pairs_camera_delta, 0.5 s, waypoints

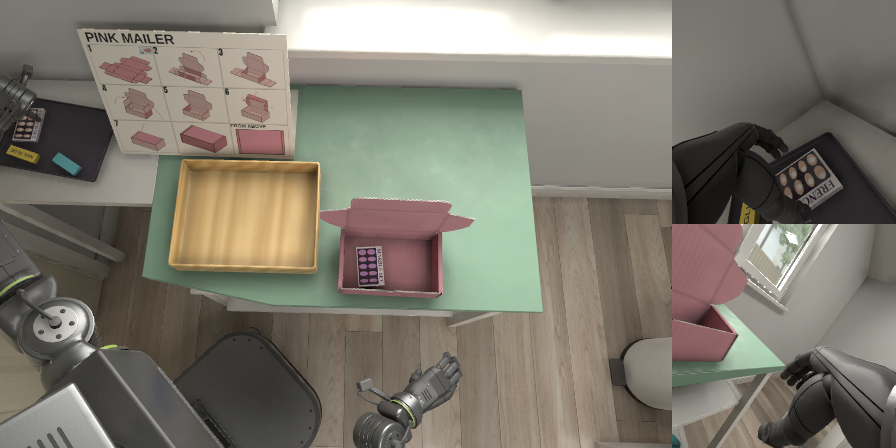R 194 283 938, 29 -10 95, 79 -53 -29, 55, tips 13 6 104, 17 73 105, 4 74 106, -11 74 102, -23 74 92. L -759 -256 1127, -2 11 99, 100 6 1, 63, tips 12 -2 105, 20 -77 105, 5 -77 105, -8 -33 56, -18 -33 50. Base. Camera 1829, 0 -28 -96

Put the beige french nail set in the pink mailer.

R: position x=+0 y=+0 z=+0 rotation rx=+0.1 ry=+0.0 rz=+0.0 grip=-1 thumb thumb_x=+0 thumb_y=+0 thumb_z=+0 index index_x=+0 index_y=-1 index_z=+0 middle middle_x=+0 middle_y=+0 middle_z=+0 little little_x=-1 little_y=+0 little_z=-1 | L: position x=+0 y=+8 z=+28 rotation rx=-0.1 ry=+1.4 rz=-0.4 grip=+1 thumb thumb_x=+0 thumb_y=+1 thumb_z=+0 index index_x=-1 index_y=+0 index_z=+0 middle middle_x=+0 middle_y=+0 middle_z=+1 ring ring_x=+0 ring_y=-1 ring_z=+0 little little_x=+0 little_y=+0 little_z=+0 | base forward=+0 left=+0 turn_left=+0.0
